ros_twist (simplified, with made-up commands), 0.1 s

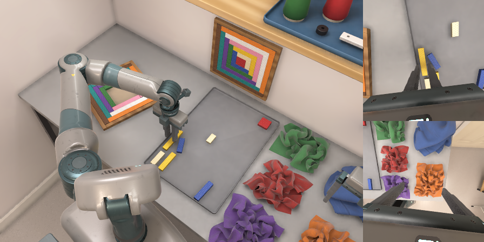R 520 -334 281, 0 0 -100, 0 -100 0, 128. L 462 309 52, 0 0 -100, 12 -99 0, 26. Camera -31 -240 1172, 42 41 -81, 70 -72 -1

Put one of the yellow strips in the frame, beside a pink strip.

right_twist: {linear: {x: 0.000, y: 0.000, z: 0.000}, angular: {x: 0.00, y: 0.00, z: 0.00}}
right_gripper: {position: 0.128}
left_twist: {linear: {x: -0.003, y: 0.001, z: -0.049}, angular: {x: 0.00, y: 0.00, z: 0.00}}
left_gripper: {position: 0.026}
